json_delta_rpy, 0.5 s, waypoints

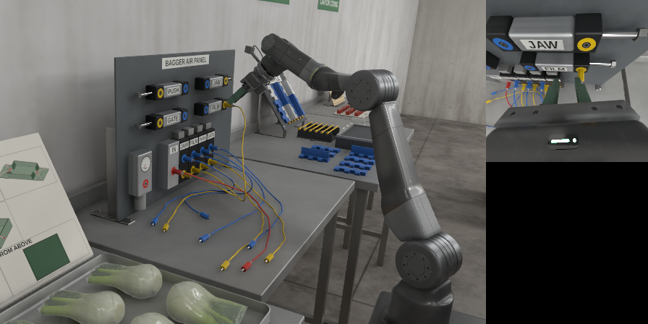R 733 -260 282, 70 10 -71, 14 -99 -1, 30. Base. Camera 52 1123 538, 40 -87 -29, -90 -43 6

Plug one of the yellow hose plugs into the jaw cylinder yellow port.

{"arm": {"position": {"x": -22.5, "y": 184.3, "z": -63.4}, "rotation": {"roll": -0.2, "pitch": -0.2, "yaw": 34.0}}, "base": {"forward": 0.2, "left": 0.0, "turn_left": 0.0}}
